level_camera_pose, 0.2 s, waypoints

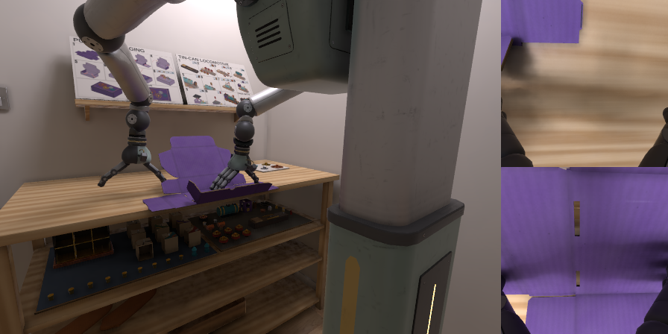R -51 260 940, -13 99 11, -76 -3 -65, 126, tips 0 -103 125, 23 103 128, 0 102 129, -23 103 128. L -402 226 829, -8 99 -6, -82 -10 -56, 126, tips 0 102 125, 23 -102 129, 0 -102 129, -23 -103 128. Base. Camera 1059, 0 18 98, 100 -1 0
R487565485487599511424497435126t500500500i500500500m500500500r500500500 L400556457492599494418490444126t500500500i500500500m500500500r500500500 B500500500

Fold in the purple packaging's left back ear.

R488567485487599511425498434126t500507506i500494504r500499499 L406556449495600496417493444126t500501499i500500499r500501501
